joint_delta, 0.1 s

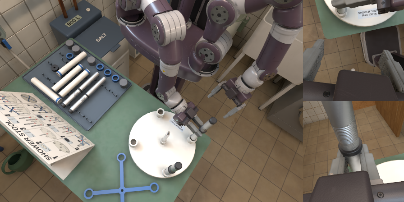R joints -61 52 26 93 -26 -61 5, 253 344 177, 7 93 -35, 100 -8 -1, 24. L joints 92 -9 37 137 43 32 -154, 138 342 239, 37 -15 -92, -37 -93 0, 94. Torso joints 823. Base. Camera 618 258 968, -39 -18 -90, -60 79 10

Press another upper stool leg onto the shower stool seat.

R501524502481502493496476 B500500500
